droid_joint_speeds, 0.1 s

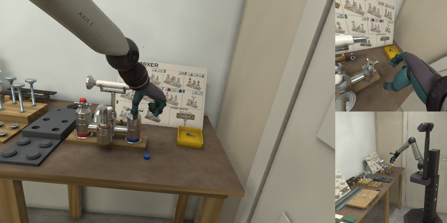R joints -20 23 -33 104 17 15 18, 602 -65 154, 16 17 -97, 82 -57 4, 59, tips 15 10 124, 23 84 125, 6 83 125, -10 40 66, -21 39 59. Torso joints 605. Base. Camera 35 -284 407, 90 23 -36, 29 -95 12

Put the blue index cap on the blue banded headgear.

[-0.15, 0.53, -0.13, 0.20, 0.18, -0.47, 0.38, 0.47, 0.000, -0.070, 0.001, 0.000, 0.072, 0.001, 0.000, 0.070, 0.000, 0.000, 0.000, 0.000, 0.000, 0.000, 0.000, 0.000, 0.000, 0.000, 0.00]
